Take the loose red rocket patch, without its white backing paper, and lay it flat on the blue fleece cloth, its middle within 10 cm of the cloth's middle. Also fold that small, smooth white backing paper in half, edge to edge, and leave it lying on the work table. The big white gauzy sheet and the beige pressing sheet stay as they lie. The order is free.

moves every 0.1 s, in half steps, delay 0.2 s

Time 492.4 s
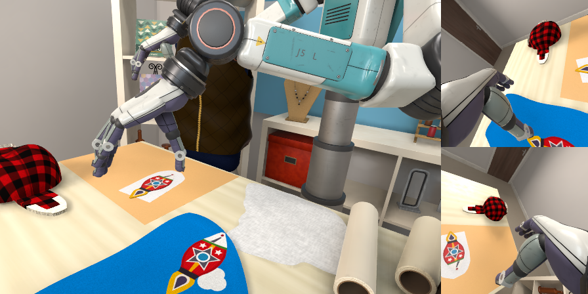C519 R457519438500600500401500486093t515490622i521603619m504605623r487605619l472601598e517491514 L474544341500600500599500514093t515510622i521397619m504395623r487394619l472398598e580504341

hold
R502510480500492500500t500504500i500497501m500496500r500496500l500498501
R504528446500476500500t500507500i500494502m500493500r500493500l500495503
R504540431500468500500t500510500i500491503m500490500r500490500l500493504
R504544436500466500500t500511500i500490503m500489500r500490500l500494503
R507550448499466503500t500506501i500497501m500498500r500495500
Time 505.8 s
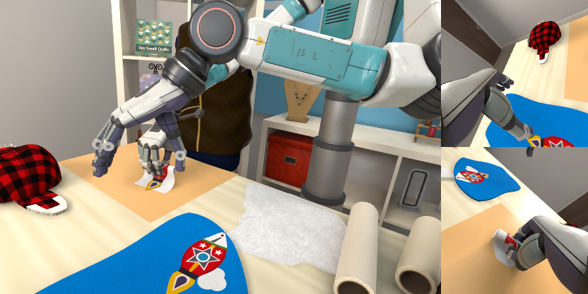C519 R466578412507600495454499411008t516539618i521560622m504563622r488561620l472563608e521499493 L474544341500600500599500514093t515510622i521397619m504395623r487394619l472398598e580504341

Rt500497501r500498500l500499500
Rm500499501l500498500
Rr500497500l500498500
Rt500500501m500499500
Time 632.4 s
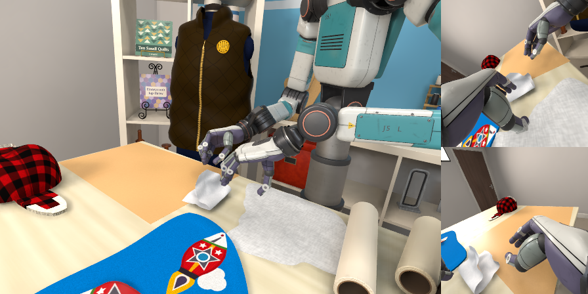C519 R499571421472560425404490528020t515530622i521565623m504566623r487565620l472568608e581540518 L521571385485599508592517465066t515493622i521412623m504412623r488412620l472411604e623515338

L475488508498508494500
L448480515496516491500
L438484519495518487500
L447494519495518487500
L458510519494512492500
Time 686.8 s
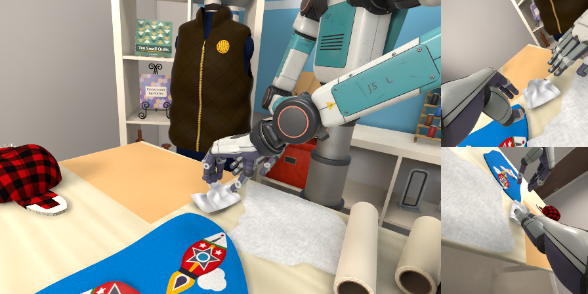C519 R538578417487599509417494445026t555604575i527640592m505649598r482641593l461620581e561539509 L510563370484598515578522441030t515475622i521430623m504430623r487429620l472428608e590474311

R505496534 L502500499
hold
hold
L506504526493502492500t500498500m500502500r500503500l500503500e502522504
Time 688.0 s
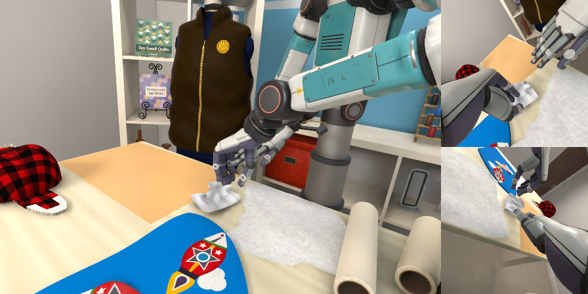C519 R540577424487599510415494447026t555604575i527640592m504651596r482641593l461620581e563538515 L516570386506600496575493434010t515464622i521438623m504441623r487442620l472439608e581486316

L509548522490502491500t500495500i500504499m500505500l500503500
L506544510i500501500m500504500l500503500
L502536504t500496500i500502500l500504500
L500530500500500500500i500499501l500504499
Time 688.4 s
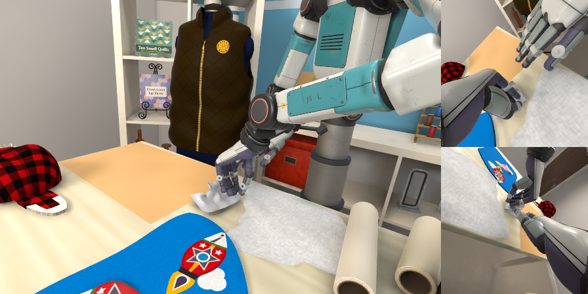C519 R540577424487599510415494447026t555604575i527640592m504651596r482641593l461620581e563538515 L518580390512599490574484434000t516459622i521443622m504448623r487448620l472442608e577495320

L502524499t499495499i500502499m500503500r500503500l500505499
L502514499t499495499i500504499m500504500r500504500l500505499
Ll501500500
Li500496501l501501500
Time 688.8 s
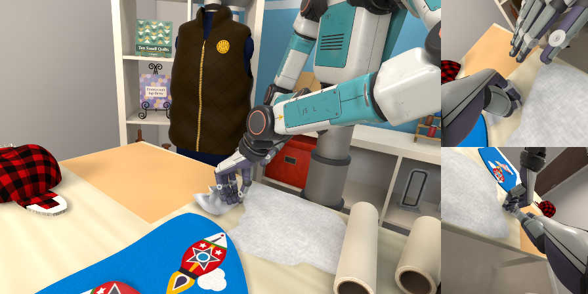C519 R540577424487599510415494447026t555604575i527640592m504651596r482641593l461620581e563538515 L518584390512599490574485434000t515457623i521445621m504452622r487451620l472448607e576497322

L503508497i500498500l500502500
L502488495i500502500
L498468490t500495499i500501500
L479468476i500497501
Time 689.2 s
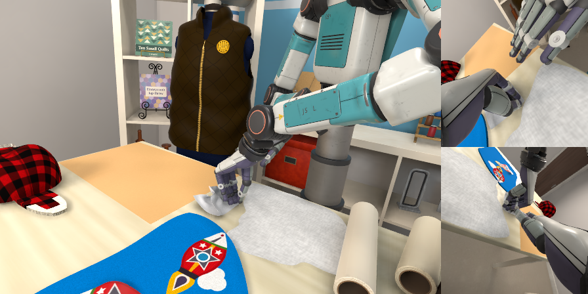C519 R540577424487599510415494447026t555604575i527640592m504651596r482641593l461620581e563538515 L518584390512599490573484434000t515457623i521443621m504452623r487452620l472449606e576497322

L469486465i500499500
L477510475i500503499
L492526490i500503499
L500530500t499501499i500498501m501498500r500496500l501497501
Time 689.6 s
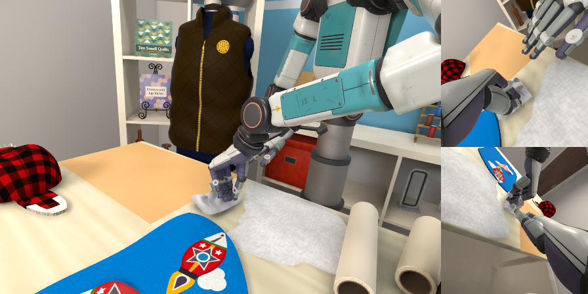C519 R540577424487599510415494447026t555604575i527640592m504651596r482641593l461620581e563538515 L514580384512599490573484434000t516455623i521443621m503451623r487452620l472450606e575493320

L501524502t499498499m501500500r500498500l501498500
L502514499t500496499m500502500r500501500l501500500
Li500499500l500502500
Lt499495499i500503499
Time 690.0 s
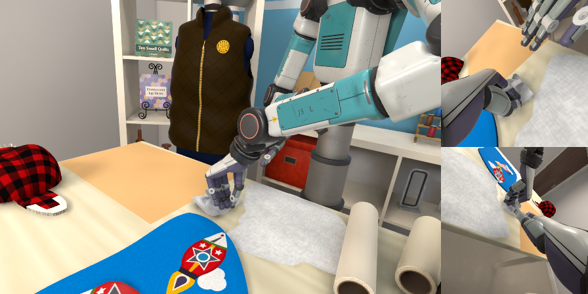C519 R540577424487599510415494447026t555604575i527640592m504651596r482641593l461620581e563538515 L513584384512599490574485434000t516457623i521443622m504453623r488451620l473449606e575495321

L504514498
Li500497501
hold
Li500497501
Li500501500
L506510498i500504499
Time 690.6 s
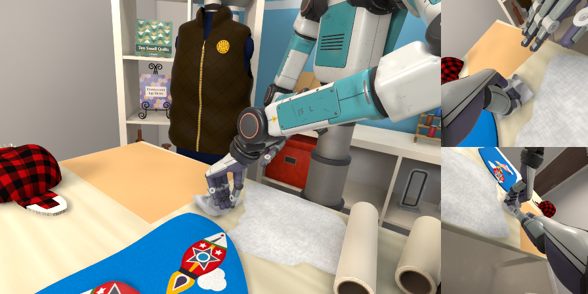C519 R540577424487599510415494447026t555604575i527640592m504651596r482641593l461620581e563538515 L513584385512599490574484434000t515457624i521443622m504454623r487453620l472450606e575495321

L503490497
L501470491i500504499e500476489
L483468470i500504498
L471486449i500504498
L475510460i500503499
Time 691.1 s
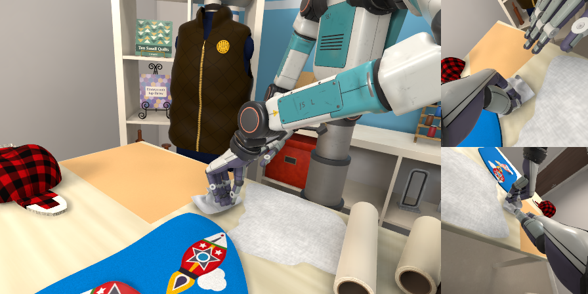C519 R540577424487599510415494447026t555604575i527640592m504651596r482641593l461620581e563538515 L512579382512599490573484434000t515456624i521445621m503452624r487453620l472450606e575491319

L491526482i500494502
L501530497t500500498m501497499r500496500l500496501
L503524501t500497498i500497501m501500499r500499500l500499500
L500514500t499497499i500502500m500501500l500501500
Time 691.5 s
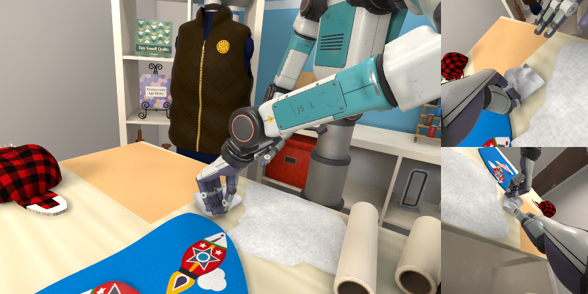C519 R540577424487599510415494447026t555604575i527640592m504651596r482641593l461620581e563538515 L509584376512599490573484434000t516455623i521442622m504452623r487452620l472450606e574491319

Li500504499r500501500
Li500504499l500501500
L505510496i500505499
L505490496i500505499
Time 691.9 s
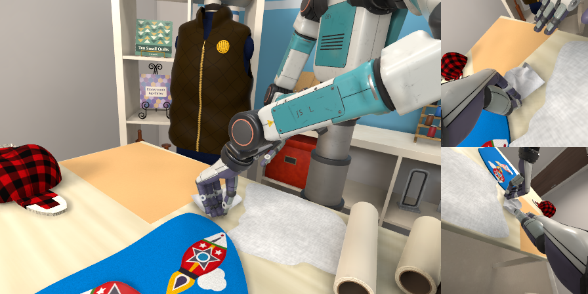C519 R540577424487599510415494447026t555604575i527640592m504651596r482641593l461620581e563538515 L508584377512599490574485434000t516456623i521445621m504453623r488452620l472450606e574491320

L504464494501500502500
L504438490511498511500i499503499m500501499
L510428481519494520500t500489495i499504498m501503498
L516424465522492523500t501483492i499508497m501505497
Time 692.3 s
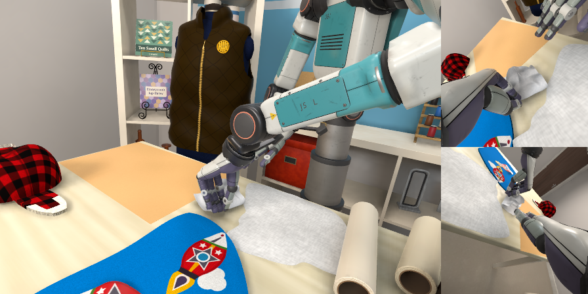C519 R539577424487599510415494447026t555604575i527640592m504651596r482641593l461620581e563538515 L509577375509599493574489434000t515457624i522447621m504452624r488452620l472450606e577487317

L519426458522494523500t502478489i499511496m501506497
L512452471515496515500t502483490m500502497r500496500l500496501
Lt500498498i499504499m500497499
Lt500502500i500501500m500496500
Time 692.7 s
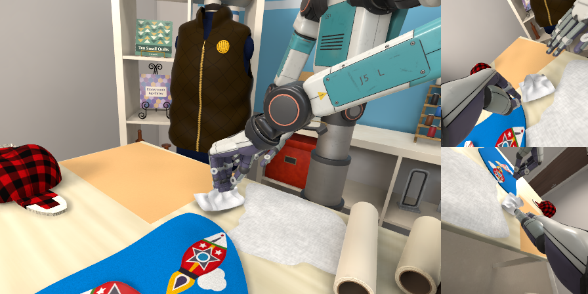C519 R540577424487599510415494447026t555604575i527640592m504651596r482641593l461620581e563538515 L512562368493599507577510438000t515454622i522446621m504453623r488452619l472450606e591474311

Lt500500499i500501499m500498500
Lt500497498i500502499
Lt500495498i500503499m500501500
L503500501
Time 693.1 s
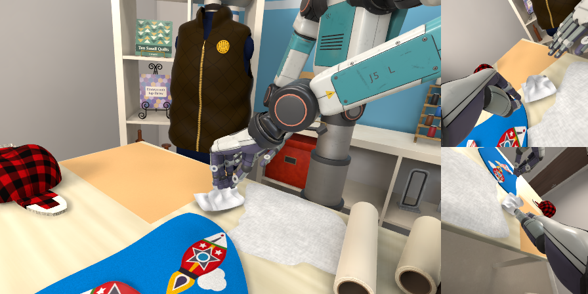C519 R540577424487599510415494447026t555604575i527640592m504651596r482641593l461620581e563538515 L511563369493599508577510438000t515456622i522446621m504450622r488448620l472446607e591474311

hold
hold
hold
R500502463500506500500e497512456 L490512517489502500500t500498499i499502499m500499500r500499500l500499500
R503504428500512500500e501520413 L477524533477502501500t500503499i500498500m500495500r500496500l500496501
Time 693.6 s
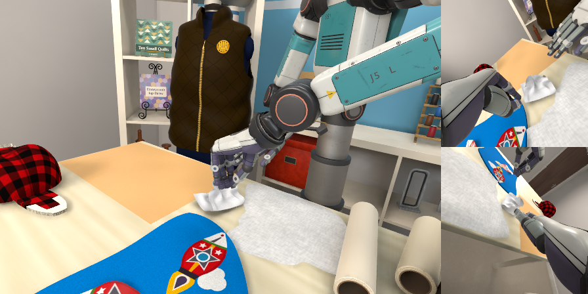C519 R540577424487599510415494447026t555604575i527640592m504651596r482641593l461620581e563538515 L512563369493599508577510438000t515456622i522446621m504450623r488448620l472446607e591474311

R500506422500514500500 L471528536473502502500t500509500i500493502m500491501r500493500l499492501
R498508438500512500500 L474526532474500504500t500510500i500492502m500489501r500493500l499491501
R498512453500508500500 L481524527482500503500m500493500r500494500l500493500
R495514466 L485524521t500503500i499499500l500495500e483538518
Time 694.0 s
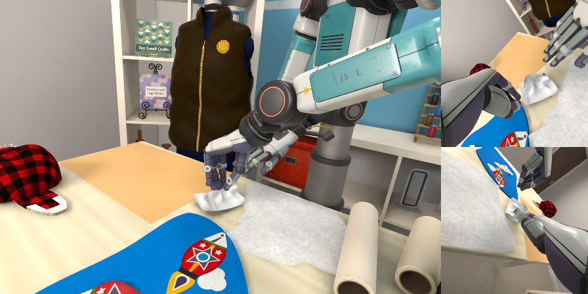C519 R540579410488599511411494454026t555604575i527640592m504651596r482641593l461620581e565542498 L507568374493599492577501436003t515461621i522442622m504444623r488443620l472441608e583485315

R492518475 L486526514r500498500
R491522484 L489530511
R491530493 L492534507
R492536497 L496540506
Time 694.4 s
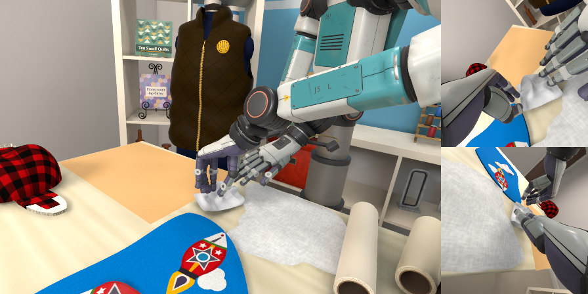C519 R539583403488599511410494456026t555604575i527640592m504651596r482641593l461620581e565542491 L504574378492599487577498436011t515466622i521439622m504439623r488439620l471435608e580492318

R496534500 L497538503
R499530503e496498502 L497530503
R502526504 L499522503
R502522504 L501516502
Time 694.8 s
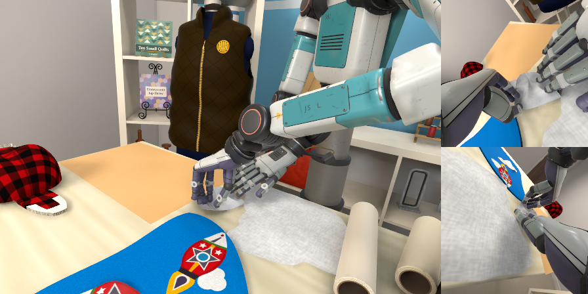C519 R537590402488599511410494456026t555604575i527640592m504651596r482641593l461620581e565542491 L502582379492599487577498436011t515466622i521439622m504439623r487439620l471435608e578497321

R503518503 L500510500t500497500i500498501m500501500r500502500l501504500
R504518505m501499501 L502512499t501491497i501500500m500502499r500504500l501506500
Lt502486495i500503499m501504498
Ri501498503m501497504
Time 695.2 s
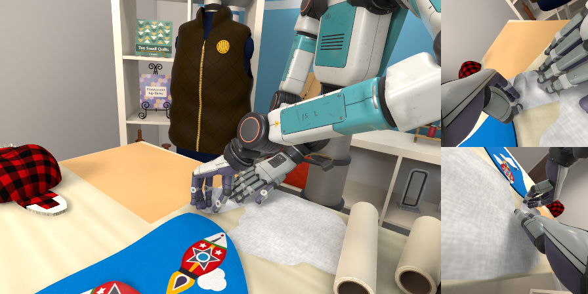C519 R537594403487599510410493457028t555604575i526641590m504652594r482642592l461620581e566542492 L502584380491599487577498436011t515466622i521440622m504439623r488440620l472436608e578498322

R501508502i501497505m501495506 Lt501494498i500501500m500502500
Rm501494507 Li500501500
Ri501496505m502493507 Lt500496499
Ri502497503m502493507 Lt500498500r500501500l500501500
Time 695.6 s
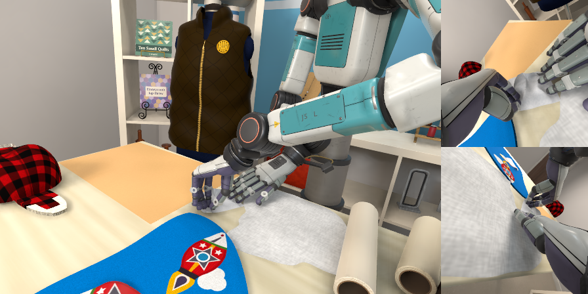C519 R538594403486599510410492457029t555604575i526642589m504653593r482642592l461620581e566542492 L502584380491599487577499436000t516457619i520442622m504442621r488443620l472440608e578498322

Ri502497503m502493508 Lt500501501i500499500r500502500l500502500
R501504502506500489500i502496505m502493509 Lt500502501i501498500
R500500500508500484500i501495506m502492510 Lt500503501
R497502499507500486500 Li501497501m500499501
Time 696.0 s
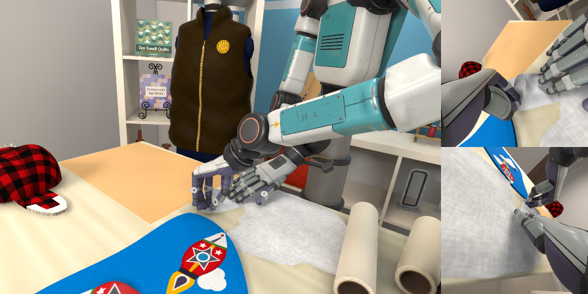C519 R537594403486599509410491457028t555604575i526642590m504652594r482641593l461620581e566542492 L502584380491599487577499436000t516457620i520442622m504442622r488443620l472441608e578498322

R495508498i502495506 Lt499504501
R492512497m503492509 Lt499503501
R490512496 Lt499503501
R487512495 Lt500502501r500501500l500501500
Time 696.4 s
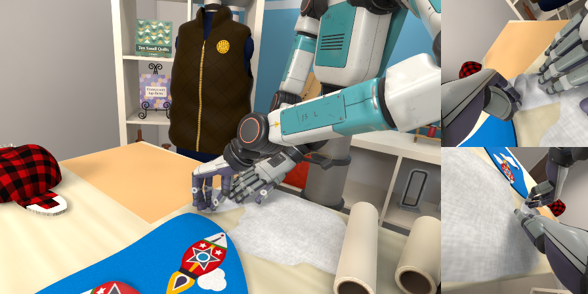C519 R537593402489599511410495457026t555604575i526640593m503650596r482641593l461620581e565542491 L502584380490599487577499436003t516460620i521442622m504442623r488444620l472442608e578498322

R484512493i503498503 Lm500501500
R482514494
R482514494i503499501m503495506
R488514496i502500500m503495506 Ll500501500
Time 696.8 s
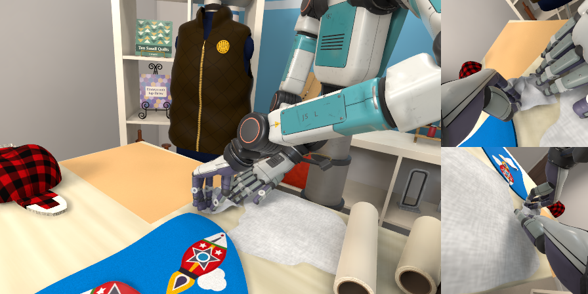C519 R535592400488599510410494457025t555604575i526638595m504649598r482641593l461620581e564541489 L502584380490599487577499436003t515460620i521442622m504442623r488445620l472443607e578498322

Ri503501499
Rm503495506
Ri502500499m503494506
Rm502494506
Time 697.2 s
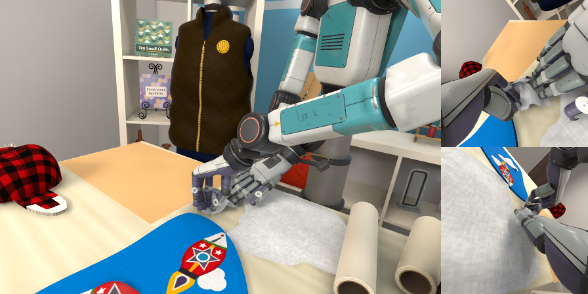C519 R534593399488599510410494457026t555604575i527640593m505650597r482641593l461620581e564541488 L502584380491599487577499436003t515460620i521442622m504442623r488445619l472444607e578498322

Ri501500500m502493507
L504510498
Ri501500500 L504496498
R497510503 L504478498
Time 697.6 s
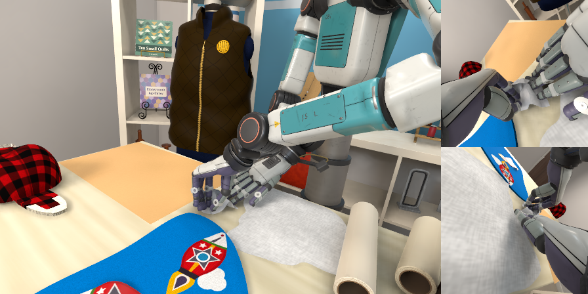C519 R533593399489599511410495457027t555604575i528641592m505651596r482641593l461620581e564541488 L502584380491599487577499436003t515460620i521442622m504442623r488445619l472444607e578498322

Ri501499500 L502458495506504498500i500499500
Ri500499500m501492509 L504446488513508495500t500504501m500497500r500495500l500494500
Ri500497501 L504442479515508494500l500493500
Ri499497502m501491510 L502458484511506495500m500497500r500494500
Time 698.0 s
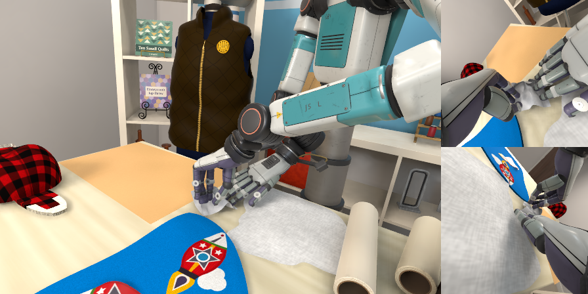C519 R533593399489599511410495457027t555604575i528641591m505651595r482641593l461620581e563541488 L503576379493599492575500433007t515462621i521439622m504442623r488445620l472443607e579491318

L501484493l500497500
Ri500499502
Ri500499502m501490511
R500500500500500500500i499499503 L500500500
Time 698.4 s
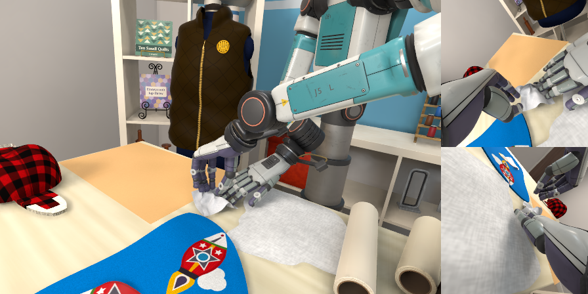C519 R533593399490599511410495456026t555604575i527640591m505651595r482641593l461620581e563541488 L503571377494600497573502432011t515465622i521439622m504439623r488439620l472437608e580486316

Ri499498504
Ri499500501m500492509
Ri500501499m500493507
hold
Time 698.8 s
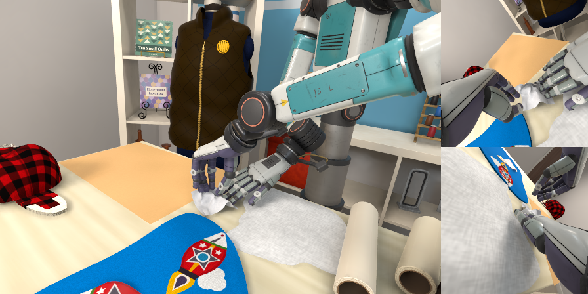C519 R533592399488599510410493456024t555604575i527639594m505648599r482641593l461620581e563541488 L503571377495600497573502432011t515465622i521439622m504439623r488439620l472437608e580486316

Rm500494506
Ri500501499
R501500502m500495505 L501498497t500503500i500497501m500498500r500497500l501497500
R501480502i500501499 L508492488505498502500t500506500i500494501m500494500r500494500l501494500
R506456504m500496505 L516484481509496505500t500509500i500491501m500491500r500491500l500491500
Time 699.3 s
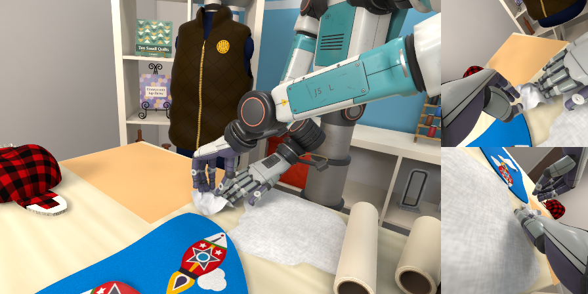C519 R533592399488599510410494456025t555604575i526640593m505648599r482641593l461620581e563541488 L504571376495600497573502432012t515466622i521439622m504439623r487438620l472436608e580486316

R519438516m500501499 L521482476510496504500i500494500
R527436530i500501499m500505495 L519482477510496504500
R526454541501498502500m500503496e501500539 L519484477509496505500
R521472546499494503500m500503496 L519484477509496505500
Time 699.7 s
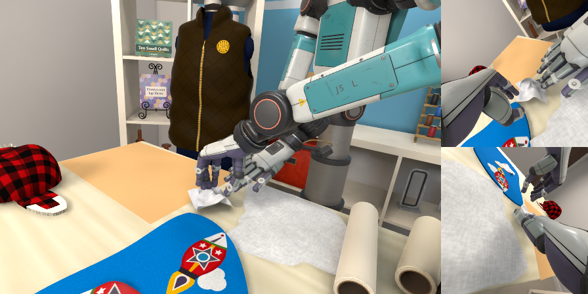C519 R536580403489599511410495456024t555604575i527641592m505646602r482641593l461620581e564542491 L507567372491600504575509434028t515474622i521431623m504430623r487430620l472428608e586480313

R513484553499494503500m500502497 L519484477510496504500
R512490560499494503500 L519482477510496504500
R506492567498494505500 L519484477510496504500
R501494565498494505500e494484574 L518486480508496503500
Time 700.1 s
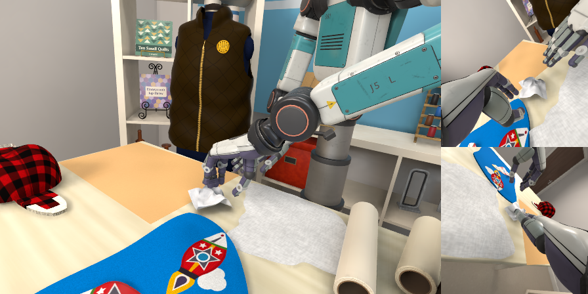C519 R539576414487599509412492453026t555604575i527641591m505649597r482641593l461620581e564541504 L511563367487599510576517438029t515475622i521430623m504430623r487429620l472428608e592474311

R499498539 L510490487505498502500
hold
R500502500
hold
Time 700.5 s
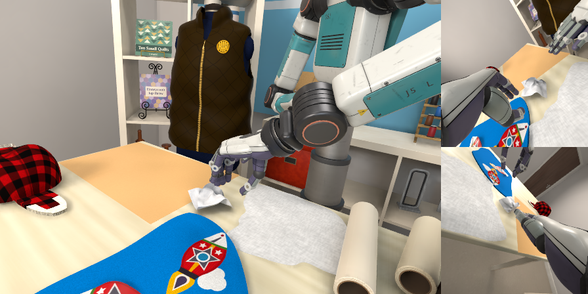C519 R539575423484598507414490450026t555604575i527641591m505650597r482641593l461620581e564538514 L513561364485598514577521440029t515475622i521430623m504430623r487429620l472428608e595471311

hold
L500500500
hold
hold
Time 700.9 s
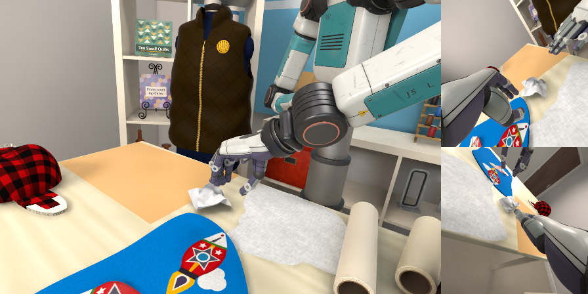C519 R539575423484598508414490450026t555604575i527641591m505650597r482641593l461620581e564539514 L513561364485598514577521440029t515475622i521430623m504430623r487429620l472428608e595471311

L497498503498502501500t500498500m500501500r500501500l500499500
L488502513492508497500t500495500i500503500m500504500r500504500l500503500
L480506521486512493500t500494500i500505500m500505500r500505500
L475510523484514492500t500495500m500505500r500505500
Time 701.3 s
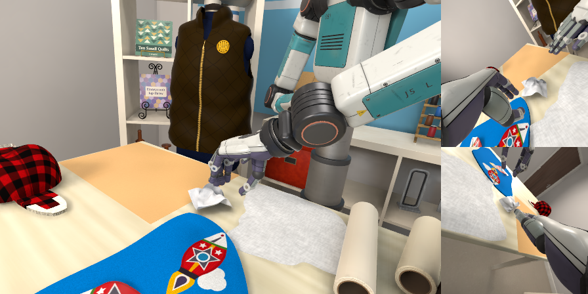C519 R539575423484598508414490450026t555604575i527641591m505650597r482641593l461620581e564539514 L513562365485598513576520438028t515474622i521430623m504430623r487430620l472427608e595471311

L476514525483514490500t500495500i500505500m500505500r500506500l500503500
L476516527481516490500t500496500i500505499m500505500r500505500l500504500
L476516525482516492500t500496500i500505499m500505500r500505500
L476518525484514492500t500496500m500505500r500506500l501506500
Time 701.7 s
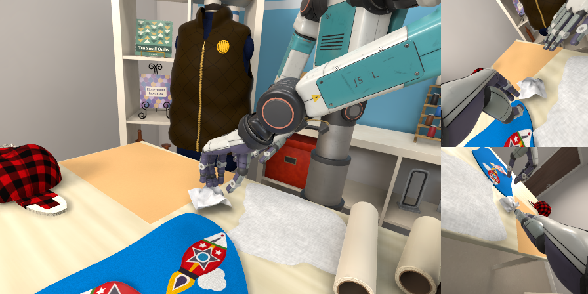C519 R539575423484598508414490450026t555604575i527641591m505650597r482641593l461620581e564539514 L507565370494600501569504427014t515467622i521437623m504437623r487437620l472432608e584478313

L476520527484514493500t500496500i500501500m500505500r500505500l500506500
L478524531490514496500t500496500m500505500r500506500l500507500
L478528531497514499500t500496500m500505500r500506500l500508499
L480532525500514500500t499496500i500501500m500505500l500507499
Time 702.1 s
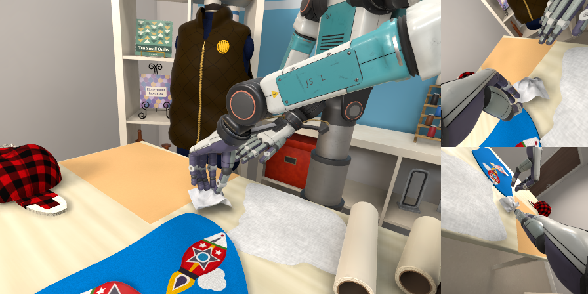C519 R539575423484598508414490450026t555604575i527641591m505650597r482641593l461620581e564539514 L502570376499600490560493420005t516462622i521440622m504443623r487444620l472439608e574484317

L486538519500514500500t499495500m500504500e466516518
L492544512i500502500e475518517
L497546503i500504499
L502538499i500504499
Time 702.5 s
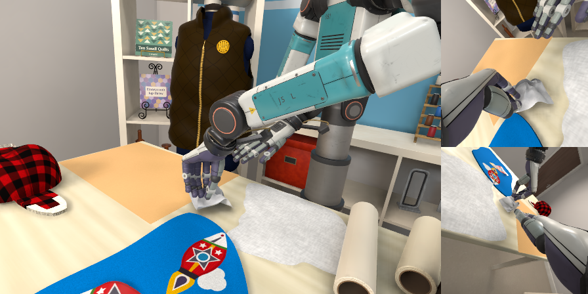C519 R539575423484598508414490450026t555604575i527641591m505650597r482641593l461620581e564539514 L498578380498600490553493415000t515457622i521441622m504448623r487448620l472446607e567489321

L501524497t500495500i500504499m500504500r500504500l500504499
L500512500
L503508501t500497499i500503499m500504499
L503510501500490500500t500499499i500504499
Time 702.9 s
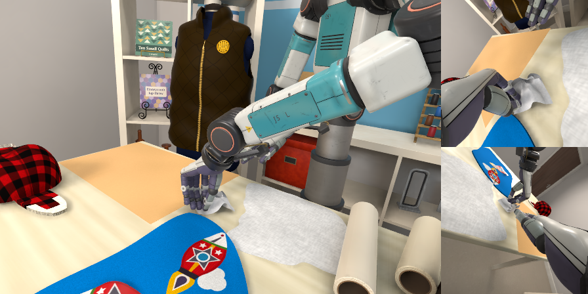C519 R539575423484598508414490450026t555604575i527641591m505650597r482641593l461620581e564539514 L498584380498600490553493415000t515457623i521445621m504450624r487451620l472449606e566491323

L504510500500480500500
L510508498500476500500i500502499
R500498500 L513508499500476500500i500504499
L517508499499476498500
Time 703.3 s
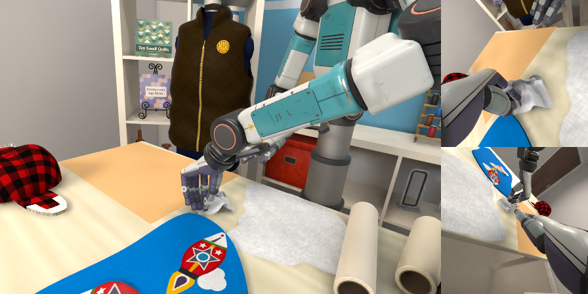C519 R539575423484598508414490450026t555604575i527641591m505650597r482641593l461620581e564539514 L498584380498599490563493422000t514457623i521446621m503450624r487452620l472450606e568492322

L519508499501474497500i500504498
L519508499502474499500t502495498i500502500m501503499
L518508497500476500500t503488495i499505498m501505498
L518508497499476498500t504482492i499508497m501507497
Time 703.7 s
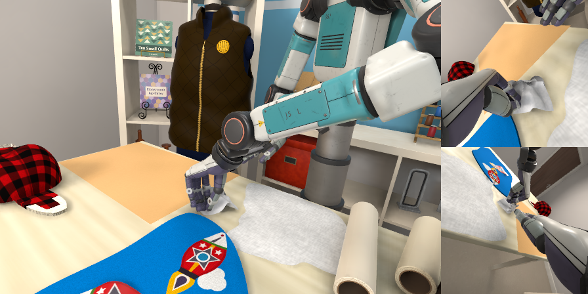C519 R539575423484598508414490450026t555604575i527641591m505650597r482641593l461620581e564539514 L501584380500600491576494435000t513457623i521447620m503450624r487452620l472450606e573495322

L516508498499474498500t503481491i499510497
L512508497499474498500
L510508498499476498500m501506497
L508510499500484500500
